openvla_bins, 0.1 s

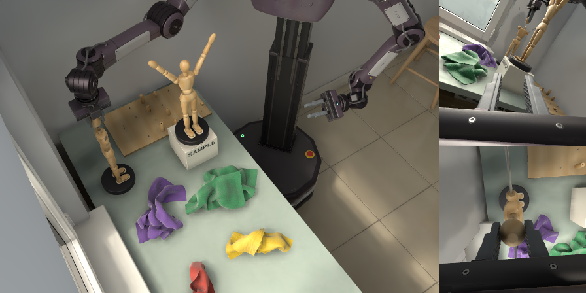R -392 -83 1404, -8 46 89, 83 -46 31, 31. L 339 -136 1679, -93 22 -28, -27 -95 16, 30. Base. Camera 2207, -2 -58 -82

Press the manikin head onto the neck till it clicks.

127 130 131 128 128 128 52 128 128 128 128 128 128 69 128 128 128
